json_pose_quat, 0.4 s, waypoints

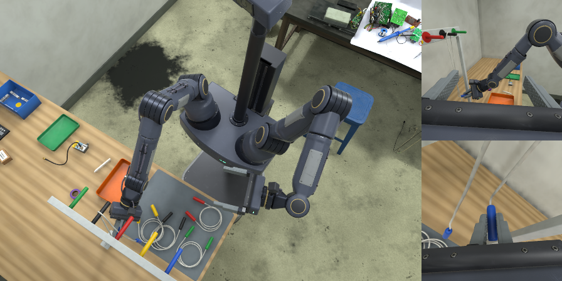R 688 -75 215, 80 17 -58, 52 -69 50, 14. L 397 182 553, 37 -93 -7, -93 -36 -11, 110. Base. Camera 684 308 1443, -39 -25 -89, -60 80 4
{"right": {"position": [0.688, -0.075, 0.215], "rotation": [0.105, 0.805, 0.378, 0.444], "gripper": 0.014}, "left": {"position": [0.397, 0.182, 0.553], "rotation": [0.351, 0.581, -0.444, 0.585], "gripper": 0.110}, "base": [0.000, 0.000, 0.000]}

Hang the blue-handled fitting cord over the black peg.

{"right": {"position": [0.679, -0.073, 0.165], "gripper": 0.000}, "left": {"rotation": [0.350, 0.581, -0.444, 0.585]}}
